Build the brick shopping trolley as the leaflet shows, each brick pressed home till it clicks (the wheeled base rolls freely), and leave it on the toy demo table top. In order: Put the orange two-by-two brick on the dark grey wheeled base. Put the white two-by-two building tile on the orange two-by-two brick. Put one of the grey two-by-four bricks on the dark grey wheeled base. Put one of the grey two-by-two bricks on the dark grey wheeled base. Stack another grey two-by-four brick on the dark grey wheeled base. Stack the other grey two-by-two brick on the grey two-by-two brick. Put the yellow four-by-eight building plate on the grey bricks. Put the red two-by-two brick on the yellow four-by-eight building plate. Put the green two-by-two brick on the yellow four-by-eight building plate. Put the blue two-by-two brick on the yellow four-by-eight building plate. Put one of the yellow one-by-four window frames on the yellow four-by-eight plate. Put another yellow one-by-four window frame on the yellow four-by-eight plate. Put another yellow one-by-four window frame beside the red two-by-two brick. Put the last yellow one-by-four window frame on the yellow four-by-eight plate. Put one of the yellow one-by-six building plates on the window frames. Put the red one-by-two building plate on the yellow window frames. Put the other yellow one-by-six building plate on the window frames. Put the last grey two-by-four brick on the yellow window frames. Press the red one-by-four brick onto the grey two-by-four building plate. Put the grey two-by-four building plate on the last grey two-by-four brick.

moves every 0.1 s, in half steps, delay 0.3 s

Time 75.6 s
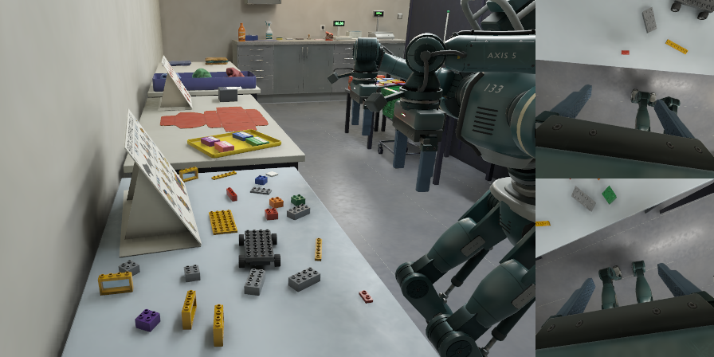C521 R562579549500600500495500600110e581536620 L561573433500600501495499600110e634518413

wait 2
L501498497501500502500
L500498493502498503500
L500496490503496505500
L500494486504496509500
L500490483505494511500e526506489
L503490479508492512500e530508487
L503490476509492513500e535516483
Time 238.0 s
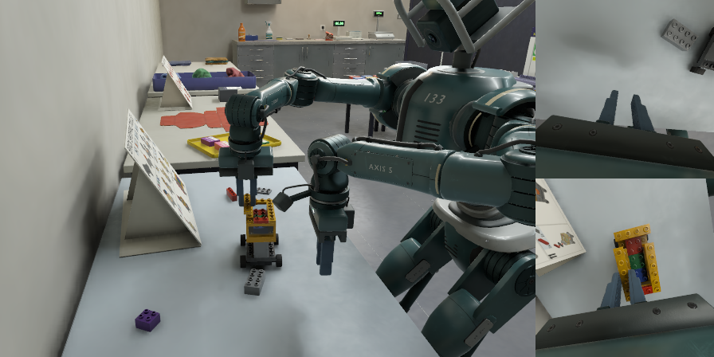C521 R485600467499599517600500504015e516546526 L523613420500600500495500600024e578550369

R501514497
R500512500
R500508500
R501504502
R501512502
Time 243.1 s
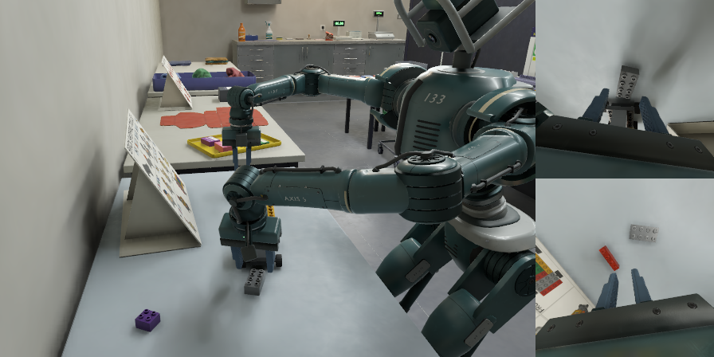C521 R477612554500600500600500505025e532553605 L491625440507594534402500520054e553559388

hold
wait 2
L499516498
L499532496500500500487
L499538496
L499536498
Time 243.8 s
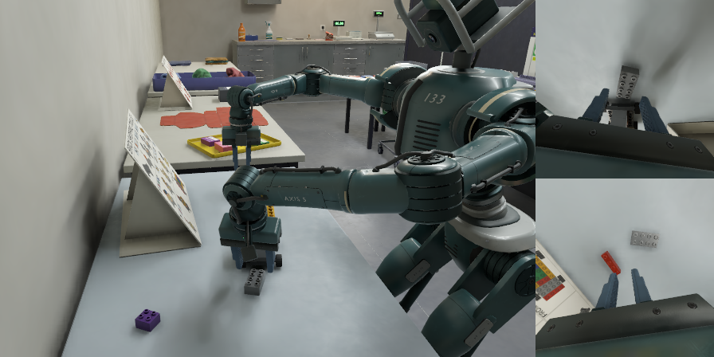C521 R477612556500600500600500505025e533553606 L491625440507594534402500520054e553559388

L498522501
L500508500
hold
L502500499500500500460
L500500500
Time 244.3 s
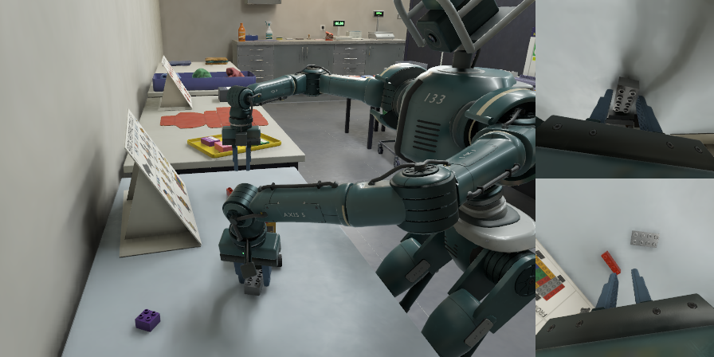C521 R477612556500600500600500505025e533553606 L491633440507594534402500520041e552563389

hold
L500500500
hold
hold
R494506499494516499500 L500486500
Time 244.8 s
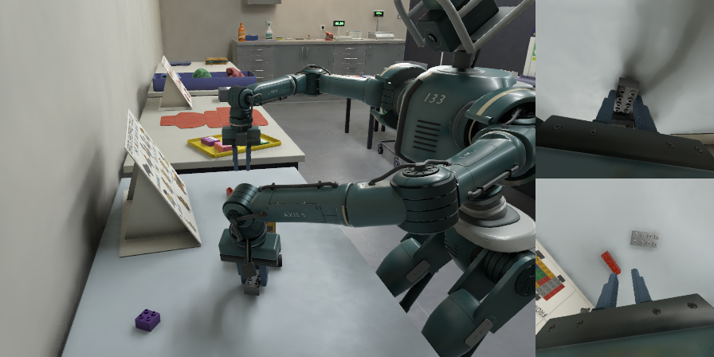C521 R477612556500600500600500505025e533553606 L491633440507594534402500520030e552563389

R489512498488536501540 L500468500
R487520499485558503540e511504509 L503442501500508500500
R486524497480574506540e517508518 L506420501500520500500
R483526497477584509540e523512523 L507402503500538500500
R482526498479584512540e525512522 L512398507499554498500
R478528500481586515500e524510520 L517400515499560498500
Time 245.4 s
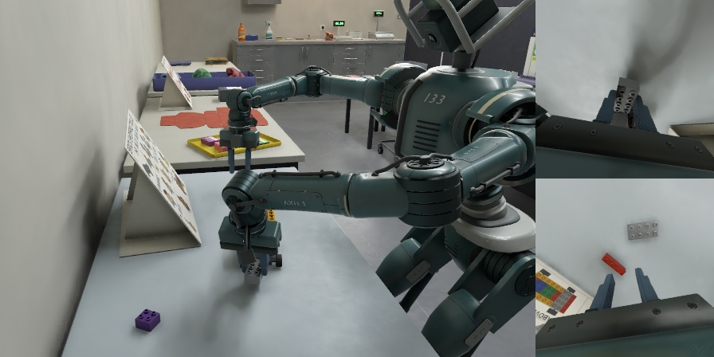C521 R475616556497600492596501472042e534554607 L491624439508594533403500525030e553560388

R479528502485584517500 L522408529499560498500
R485526503490566514500 L521430551500558500500
R489522502492544510500 L515454572500556500500e465472558
R494514502496524505500 L508474589499558498500e459476579
R497504502499508503500 L502486598499560498500
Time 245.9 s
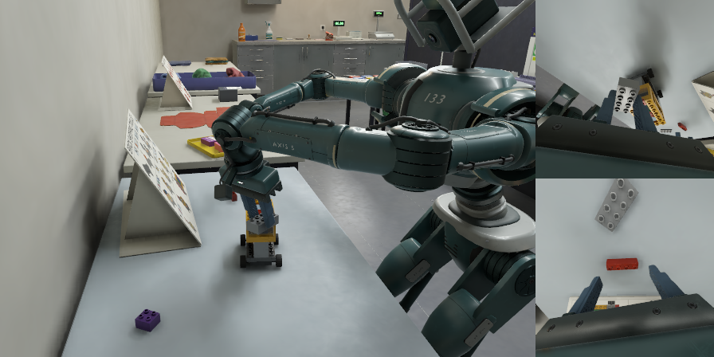C521 R469623556474595485550500413086e540557612 L495598444523594525427500568030e549549393

L497498602500560500500
L490508599500558500500
R502500499 L486520589500546500500
L485526578501532502500
L487528552501518502500
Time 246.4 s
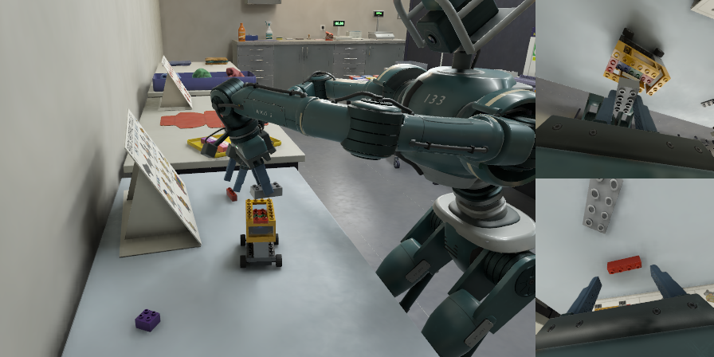C521 R468625556468594488536500407086e541559612 L496593469533594509474500597030e538544415

L489524527
L493514512
hold
hold
hold
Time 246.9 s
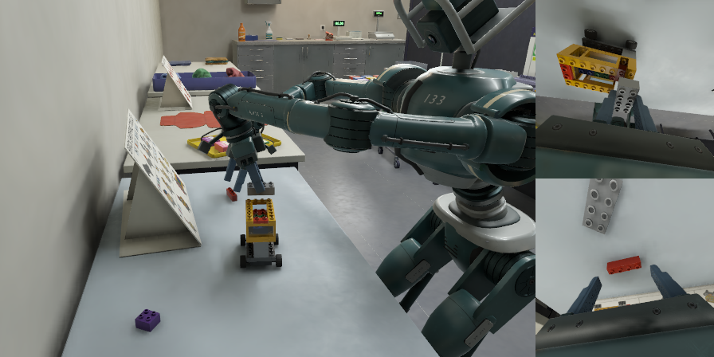C521 R468625556468594488536500407086e541559612 L493599484534594502495500600030e533548437

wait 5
R500514500 L498504494
R499528498500500500487 L495510489502502499500
R499532498 L493514490
R498528501500500500460 L497516495
R501518502500502500460 L499514498
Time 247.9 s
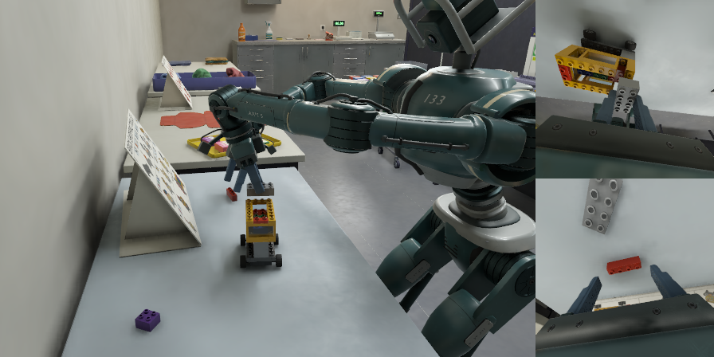C521 R468626556468594488537500407086e541559612 L492600484534594502495500600030e533549437

R500508500500500500460 L500512500
R502506499500500500490 L500508500
R500506500500500500490 L503504501
R501506502501500497490 L500504500499500496500
L497506499500500493500
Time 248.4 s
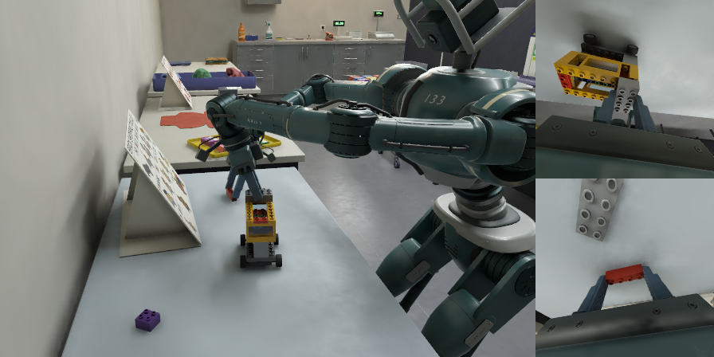C521 R468631556468594488536500407062e540561612 L492604482534594502496499600030e533551437

R502506499500500500500 L498506501499500503500e501494494
R502506499 L500506500500500514500e500484468
L499506498500500507500
L499506498501500497500
L498506501499500496500
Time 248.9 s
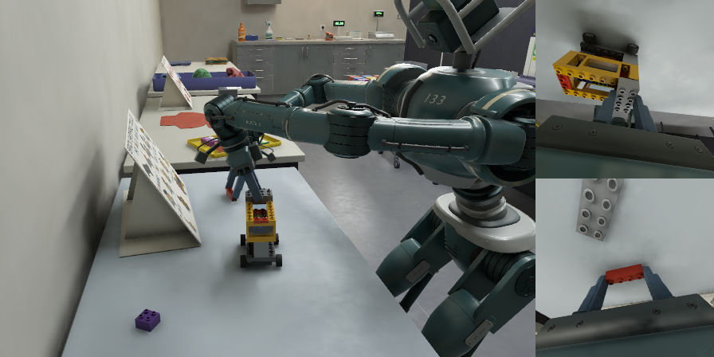C521 R468631556468594488536500407062e540561612 L492604483536593502496499600030e533551437

hold
hold
hold
L499506498499500491500
L499508498499500488500
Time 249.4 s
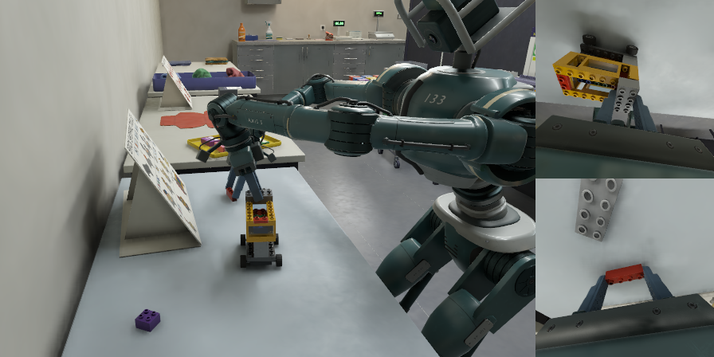C521 R468631556467594487536500407062e540561612 L492604483534594503496498600030e533550436

L500508500499500503500
L500508500498500518500
L499508498499500506500
L497508499501500487500
L498508501499500496500
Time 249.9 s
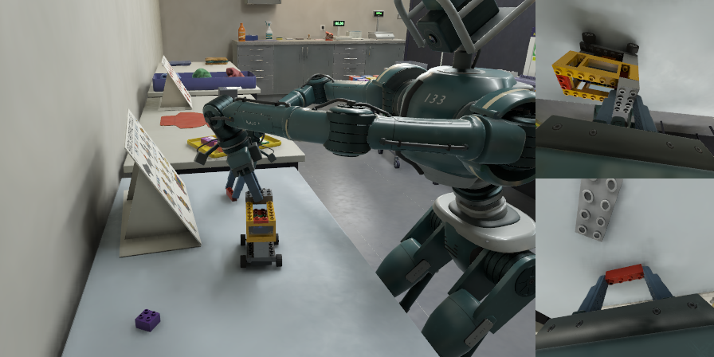C521 R468631556467594487536500407062e540561612 L492604482536593503496499600030e533551437

L500508500498500511500
L501508497499500506500
L498508501501500494500
L498508501501500497500
L500508500498500504500
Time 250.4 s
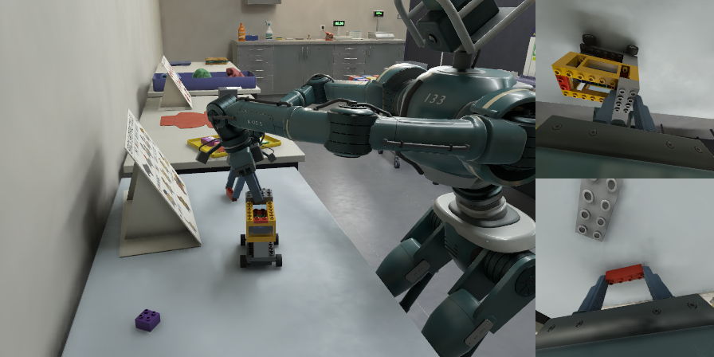C521 R468631556467594487536500407062e540561612 L492604482534594502496499600030e533551436

hold
L500508500500500500500
hold
L500508500
hold
